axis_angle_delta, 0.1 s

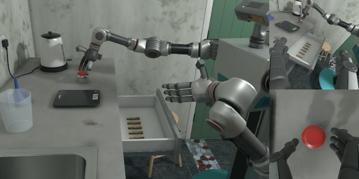R 818 -415 197, 38 1 -93, 2 -100 0, 81, tips 0 -49 145, 23 49 147, 0 49 147, -23 49 147. L 528 255 390, 12 -95 -29, -96 -18 20, 126, tips 0 76 145, 23 -74 147, 0 -74 147, -23 -74 147. Base. Camera 920 964 736, -26 -87 -42, -96 26 4

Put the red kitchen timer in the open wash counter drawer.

right position: 0.8 0.0 -2.0; rotation: -0.21 -0.96 -0.19 0.3; gripper: 7.8; index: 0.0 -0.2 0.0; middle: 0.0 -0.2 0.0; ring: 0.0 -0.2 0.0
left position: 0.0 0.0 0.0
